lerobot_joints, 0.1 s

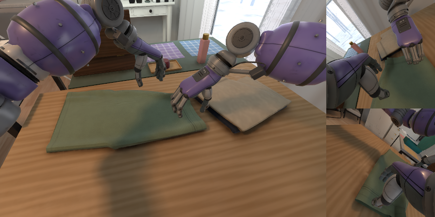R joints 120 64 -81 104 115 -68 -53, 494 -193 62, 0 0 -100, 4 100 0, 60, tips 15 10 125, 21 84 125, 4 85 125, -13 85 121. L joints 122 7 -68 62 87 -74 -19, 620 -94 115, -5 4 -100, -32 95 6, 60, tips 15 -9 124, 21 -84 126, 4 -84 125, -13 -85 122. Torso joints 222. Base. Head -16 45. Camera 218 -22 385, 68 -19 -71, -27 -96 0
{"right_j1.pos": 119.6, "right_j2.pos": 63.9, "right_j3.pos": -81.0, "right_j4.pos": 104.1, "right_j5.pos": 115.5, "right_j6.pos": -67.9, "right_j7.pos": -53.2, "right_grip.pos": 62, "right_thumb_x.pos": 15.2, "right_thumb_y.pos": 9.5, "right_thumb_z.pos": 124.8, "right_index_x.pos": 20.7, "right_index_y.pos": 83.6, "right_index_z.pos": 125.4, "right_middle_x.pos": 4.3, "right_middle_y.pos": 84.5, "right_middle_z.pos": 125.4, "right_ring_x.pos": -12.6, "right_ring_y.pos": 85.4, "right_ring_z.pos": 121.3, "left_j1.pos": 122.1, "left_j2.pos": 7.0, "left_j3.pos": -68.0, "left_j4.pos": 62.1, "left_j5.pos": 87.1, "left_j6.pos": -74.1, "left_j7.pos": -19.2, "left_grip.pos": 62, "left_thumb_x.pos": 14.9, "left_thumb_y.pos": -9.2, "left_thumb_z.pos": 124.3, "left_index_x.pos": 20.9, "left_index_y.pos": -83.8, "left_index_z.pos": 125.6, "left_middle_x.pos": 3.7, "left_middle_y.pos": -84.4, "left_middle_z.pos": 125.3, "left_ring_x.pos": -12.7, "left_ring_y.pos": -85.0, "left_ring_z.pos": 121.6, "t1.pos": 222.2, "forward.pos": 0.0, "left.pos": 0.0, "turn_left.pos": 0.0, "pan.pos": -15.9, "tilt.pos": 45.0}

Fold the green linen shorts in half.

{"right_j1.pos": 119.2, "right_j2.pos": 64.0, "right_j3.pos": -81.1, "right_j4.pos": 104.3, "right_j5.pos": 115.3, "right_j6.pos": -67.5, "right_j7.pos": -53.3, "right_grip.pos": 62, "right_thumb_x.pos": 15.3, "right_thumb_y.pos": 9.8, "right_thumb_z.pos": 124.8, "right_index_x.pos": 20.7, "right_index_y.pos": 83.8, "right_index_z.pos": 125.4, "right_middle_x.pos": 4.3, "right_middle_y.pos": 84.7, "right_middle_z.pos": 125.4, "right_ring_x.pos": -12.7, "right_ring_y.pos": 85.9, "right_ring_z.pos": 121.3, "left_j1.pos": 121.6, "left_j2.pos": 1.4, "left_j3.pos": -66.8, "left_j4.pos": 55.6, "left_j5.pos": 88.9, "left_j6.pos": -74.4, "left_j7.pos": -28.3, "left_grip.pos": 62, "left_thumb_x.pos": 14.3, "left_thumb_y.pos": -9.1, "left_thumb_z.pos": 124.4, "left_index_x.pos": 20.8, "left_index_y.pos": -83.8, "left_index_z.pos": 125.7, "left_middle_x.pos": 3.7, "left_middle_y.pos": -84.3, "left_middle_z.pos": 125.3, "left_ring_x.pos": -12.7, "left_ring_y.pos": -84.8, "left_ring_z.pos": 121.6, "t1.pos": 222.2, "forward.pos": 0.1, "left.pos": 0.1, "turn_left.pos": 0.0, "pan.pos": -15.9, "tilt.pos": 45.0}
